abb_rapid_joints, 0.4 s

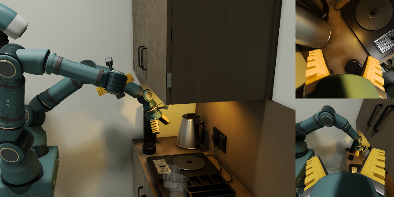R joints 14 2 3 104 56 86 49, 451 -170 472, 8 97 -24, 93 1 38, 87. L joints -27 54 -47 80 49 37 99, 729 166 148, 45 -18 -88, -66 -73 -19, 80. Torso joints 169. Camera 341 -1384 733, 19 95 -25, 98 -20 0
T_ROB_R: MoveAbsJ [14.2,1.9,2.6,103.6,55.9,86.1,49.0], vmax, fine, tool0;
T_ROB_R: g_MoveTo 87.0;
T_ROB_L: MoveAbsJ [-27.1,54.4,-46.9,79.6,48.9,36.7,99.4], vmax, fine, tool0;
T_ROB_L: g_MoveTo 80.2;
Set_torso [169.1];

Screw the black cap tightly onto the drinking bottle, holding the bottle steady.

T_ROB_L: MoveAbsJ [-29.8,60.5,-54.0,76.5,39.3,50.8,109.0], vmax, fine, tool0;
T_ROB_L: g_MoveTo 87.2;
